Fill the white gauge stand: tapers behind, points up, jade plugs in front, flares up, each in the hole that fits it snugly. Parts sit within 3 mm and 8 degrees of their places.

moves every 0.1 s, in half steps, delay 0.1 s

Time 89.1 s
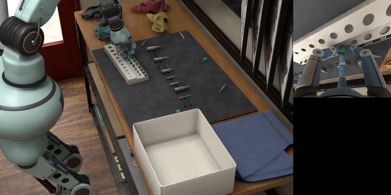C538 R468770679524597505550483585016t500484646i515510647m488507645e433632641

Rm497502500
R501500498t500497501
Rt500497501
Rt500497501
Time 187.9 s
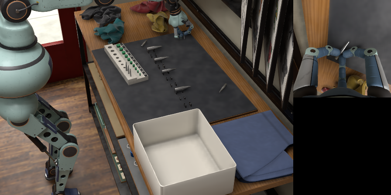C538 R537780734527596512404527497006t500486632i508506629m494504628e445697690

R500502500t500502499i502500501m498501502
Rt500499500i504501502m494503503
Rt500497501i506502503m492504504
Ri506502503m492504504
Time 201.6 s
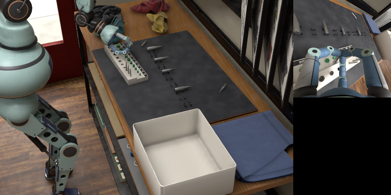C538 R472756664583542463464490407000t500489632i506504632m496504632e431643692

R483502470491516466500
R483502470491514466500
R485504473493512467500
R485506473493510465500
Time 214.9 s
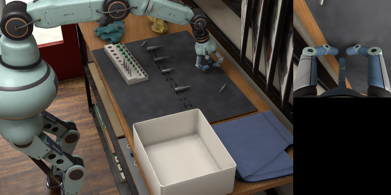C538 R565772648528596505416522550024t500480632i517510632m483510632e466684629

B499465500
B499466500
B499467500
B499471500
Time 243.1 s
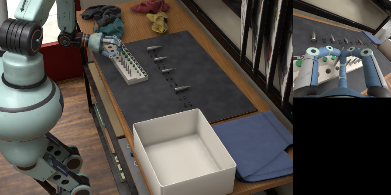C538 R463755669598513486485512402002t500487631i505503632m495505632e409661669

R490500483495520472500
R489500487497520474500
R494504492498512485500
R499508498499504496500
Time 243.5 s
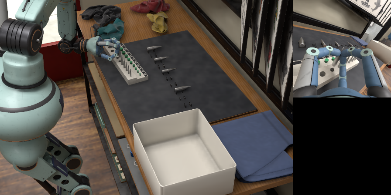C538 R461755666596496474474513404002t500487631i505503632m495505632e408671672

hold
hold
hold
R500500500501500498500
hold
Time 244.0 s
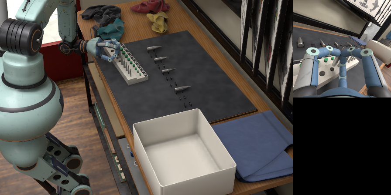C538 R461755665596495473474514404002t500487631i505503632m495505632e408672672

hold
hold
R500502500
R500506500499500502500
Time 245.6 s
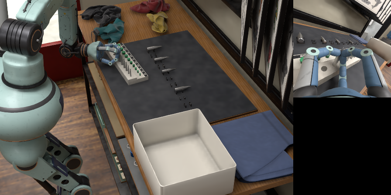C538 R461762666596497473474513404002t500487632i505503632m495505632e408677673

R500506500
hold
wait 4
Rt500509494i487493489m511492490
Rt500502499i497499498m502498498
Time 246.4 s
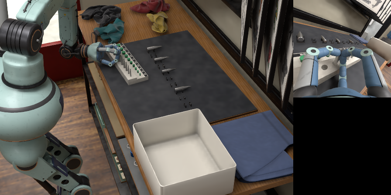C538 R461762666596497473474513404002t500487632i505503632m495505632e408678673

Rt500498500i501501500m499501500
Rt500496500i503502500m497502500
Rt500492500i509505500m491505500
Rt500492501i511507500m489505500
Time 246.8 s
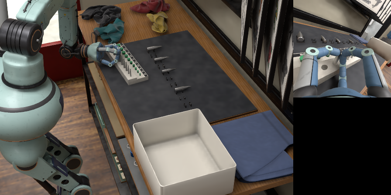C538 R461762666596497473474513404008t500484632i508504633m493507632e408678673

Rt500496501m490504501
Ri505503500m490503502
Rm489502502
Rm489502503
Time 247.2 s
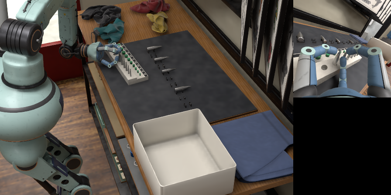C538 R461762666596497473474513404024t500478633i518511633m487511630e408677673

Rm488501503
Rm487501504
R502502501m487501504
R502498501m486501504
R502492501m486500504
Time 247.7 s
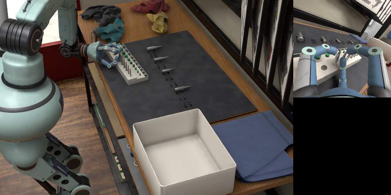C538 R461761666596497473474513404025t500478633i518511633m484511631e408676673

R502488501m487500504
R496486501
R485484502502498501500m494499502
R479480501500494506500m501499500
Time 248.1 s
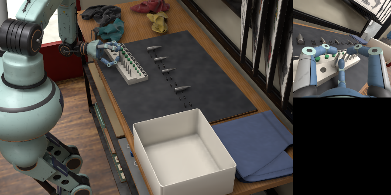C538 R459758666596498474474513404033t500478633i518511633m472511635e407673673

R479476492500490515500m508500498
R485476486500486523500m509500498
R492478483498484529500
R496482482497486532500
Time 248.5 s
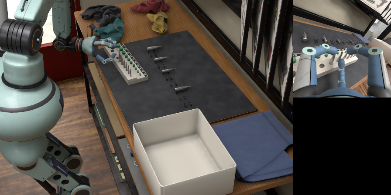C538 R456754664598511482481510402029t500478633i518511633m479511634e404658669

R500484484499488535500
R506484485499490535500
R511486484498490537500
R512488485496490536500
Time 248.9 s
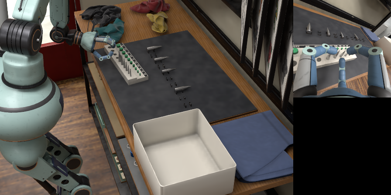C538 R456751661593535491489505401028t500478633i518511633m481511633e408640659

R514490485496490536500
R518492486498488537500
R523492485500488537500
R526494487501488535500
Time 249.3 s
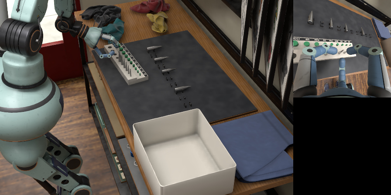C538 R460750657578562499498500400027t500478633i518511633m481511633e415625644

R528496487501486535500
R532500488501486535500
R539502486501486535500
R543504487503484534500
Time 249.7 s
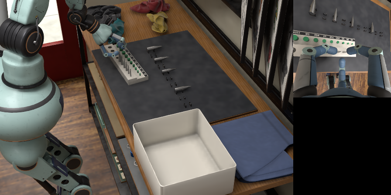C538 R467750655559581506508501400027t500478633i518511633m481511633e422616628

R546508490506482533500
R550510491508482533500
R556512491508482533500
R561516490510480532500
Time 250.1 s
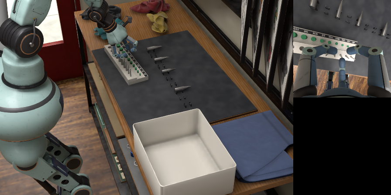C538 R477753653536592516521509403027t500478633i518511633m481511633e431615618

R564520493515480529500
R567522498515480529500
R572524501511480528500
R575528500503482528500
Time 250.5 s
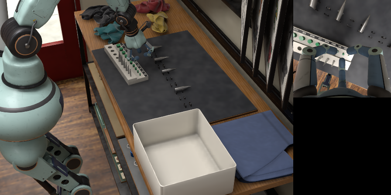C538 R491758652512595528532524408027t500478633i518511633m481511633e444624613

R574532502491484525500
R571532505480486519500
R564530507472488511500
R556528509468488502500
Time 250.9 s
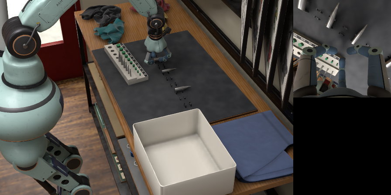C538 R505764653495598519538519409027t500478633i518511633m481511633e456640616

R549526509470490496500
R539522509477494494500
R519516505487496494500
R503510503
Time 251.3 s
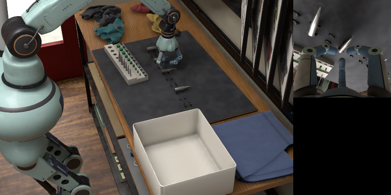C538 R515770654496600499544500410027t500478633i518511633m481511633e459650622

hold
hold
hold
hold
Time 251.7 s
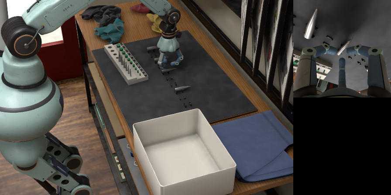C538 R515770654497600499544500410027t500478633i518511633m481511633e459650622

hold
R516506496500502500500
R531512494
R531518494
R521520498
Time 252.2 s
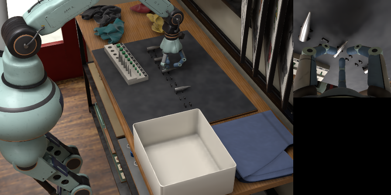C538 R520773653496600498543500410027t500478633i518511633m481511633e462655622

R509524498500502500500
R502524499
R502518501
R502510501
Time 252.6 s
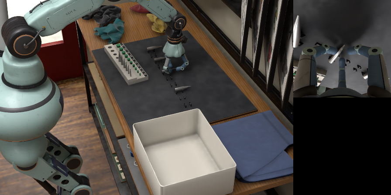C538 R521777653496600498542500409027t500478633i518511633m481511633e463659622

hold
hold
Rt500504500i495497500m505497500
hold
Rt500504500i495497500m505497500
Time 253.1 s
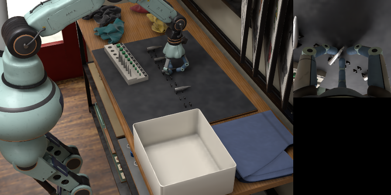C538 R521778653497600499542500409021t500481633i515509633m484509633e463660622

Rt500504499i495497499m505497499
Rt500504500i495497500m505497500
Rt500499500i495497500m505497500
Ri496497500m505497500
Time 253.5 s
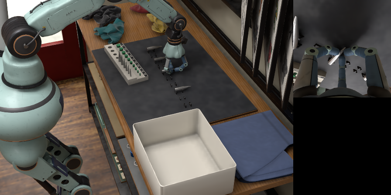C538 R521778653497600499542500409011t500484633i510506633m489506633e463660622

Ri495497499m505497499
Ri495497500m505497500
Rt500504498i496498497m504498497
Rt500505498i496498496m504498496
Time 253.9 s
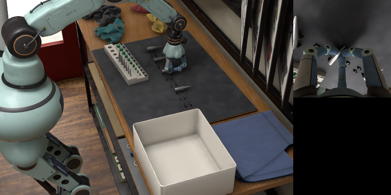C538 R521778653497600499542500409006t500482633i506503633m493504634e463660622

Rt500507497i495498495m506497495
Ri494497495
Ri494496495m507496495
Rt500507497i493496495
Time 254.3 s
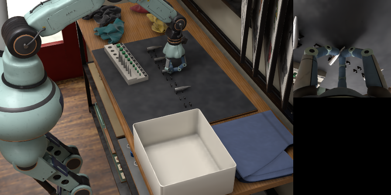C538 R521778653497600499542500409005t500483633i506504632m494504633e463660622

Rt500507496i492495494m508495494
Rt500508495m509494493
Ri491494493
Rt500509495i491494492m510494492
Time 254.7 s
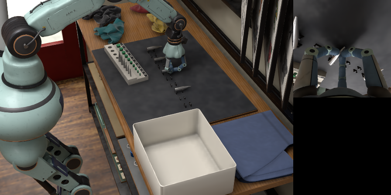C538 R521778653497600499542500409004t500484633i506504632m494504633e463660622

Rt500509494i490494491m510493491
Rt500510494i489493491m511493491
Rm512493490
Rt500511493i488493490m512492489
R499500502i487492489m513492489
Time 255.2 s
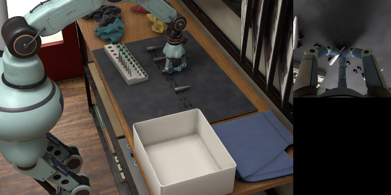C538 R521778653497600499542500409004t500484633i506504632m494504632e463660622

R497496503t500512492m513492488
R491482502502498501500i486492488m514491488
R484468498506500502500t500513491i486491487m514491487
R465456492512502501500i485491486m515490486
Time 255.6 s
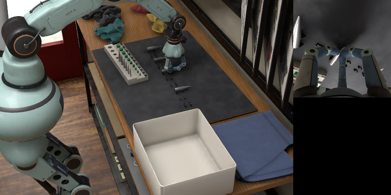C538 R520775653496600500543501410004t500484633i505503632m494504632e462655622

R442448491518504501500t500514491
R425444492524504496500t500514490i484490485m516490485
R415442493525506490500i483490484m516489484
R410444496521508485500t500515489m517489483
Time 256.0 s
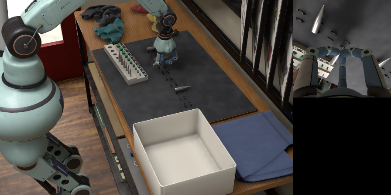C538 R504762652501599517540515409003t500484633i506503632m495504632e453634615

R407446499516508479500i482489483
R408450504509510474500i482489482m518488482
R410454504503512468500t500516488i481489481m518488481
R415462508501514467500
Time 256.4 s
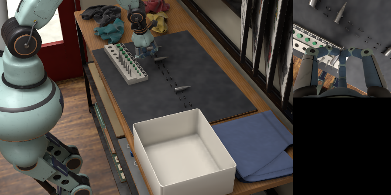C538 R485751652523594524536515408003t500484633i506503632m495504632e435616613

R420468511501514467500
R428476512503512468500
R436480514503512468500
R443484520503512466500
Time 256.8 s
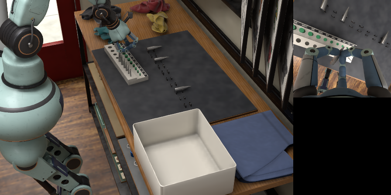C538 R469744655548585522529508405003t500485633i506503632m495504632e422610616

R450490524503512466500
R458496526503512468500
R463500523503514468500
R468504520501514465500
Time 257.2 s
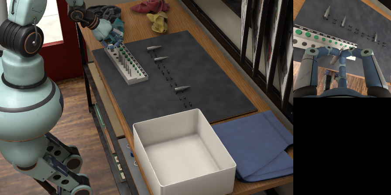C538 R460742660570570518521504402003t500485633i505503632m495504632e415614630

R470506519499514465500
R478510519499516465500
R485514519501516465500
R488516520501514467500
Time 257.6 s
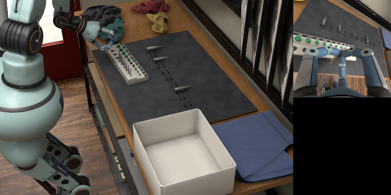C538 R455744663587549509510500401003t500485633i505503632m495504632e408627649

R492518523499514466500
R496520522499516466500
R500522523501518467500
R504524522500520469500
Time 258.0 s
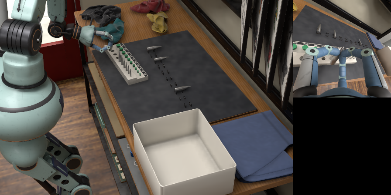C538 R455747667596529499500499400003t500485633i505503632m495504632e403645664

R508528523498520470500
R513530522497520474500
R516530519498520479500
R511522511499512487500
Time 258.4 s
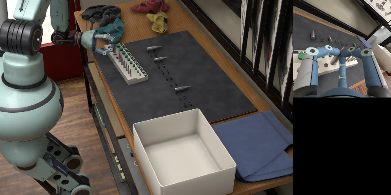C538 R457752672598508483483499401003t500485633i505503632m495504632e404663671

R503514503
hold
hold
hold
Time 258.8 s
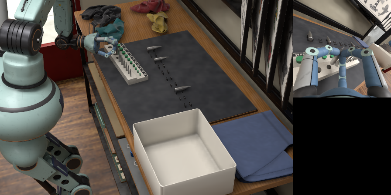C538 R458755672598504480480500402003t500485633i505503632m495504632e404666672

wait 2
R500502500
R500506500501500502500
R499510502
R499510502501500502500
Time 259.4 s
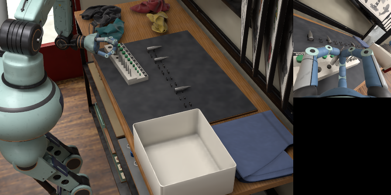C538 R458756673598505480480500402003t500485633i505503632m495504632e404667672

R498510501501500502500
R498512501501500502500
R499512502501500504500
R502508501
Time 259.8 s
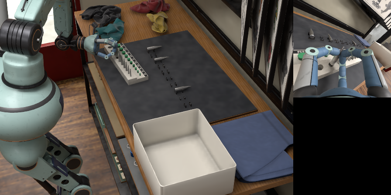C538 R457758673598507480480500402003t500485633i505503632m495504632e404668672

R502506499
R503506497
R502506499
R500506500
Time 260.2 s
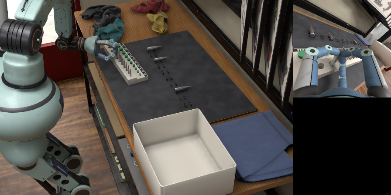C538 R458760672598508480480500402003t500485633i505503632m495504632e404669672

R500508500
R500508500
R500508500
R500508500
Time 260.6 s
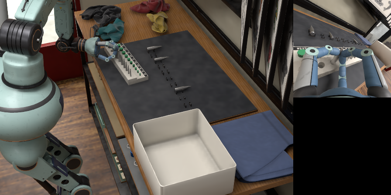C538 R458761673598508480480500402003t500485633i505503632m495504632e404671673

R500508500
hold
R500502500
hold
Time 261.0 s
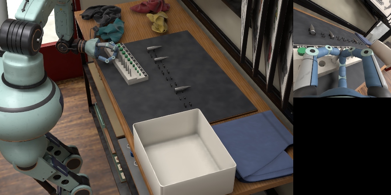C538 R458763673598508480480500402003t500485633i505503632m495504632e404672673

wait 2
Rt500509494i490494491m510493491
Rt500499500i499500500m501500500
Rt500498500i502501500m498501500
Rt500496500i504502500m497502500
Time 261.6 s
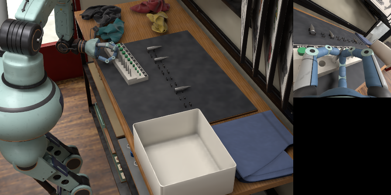C538 R458763673598508480480500402005t500483633i507504633m493505633e404672673

Rt500489501i511507499m489506499
Rt500491500i512507500m488506500
Rt500497499
Rt500502499m494503501
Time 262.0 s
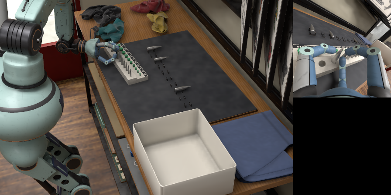C538 R458763673598508480480500402028t500475633i518511632m484511632e404672673

Rm494502501
Rm495501501
Rt500501500m496500501
R500498500
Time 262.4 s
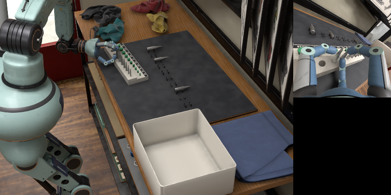C538 R458763673598508480480500402030t500477633i519511632m480512632e404672673

R500496500
R500492500
R500488500
R501484498m501499500
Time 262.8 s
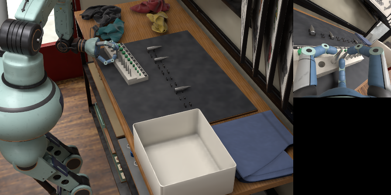C538 R458761673598508480480500402031t500477633i519511632m478512633e404670673

R494480498500498500500m502500499
R483478502499498502500
R477476500500494506500
R478474496502488515500
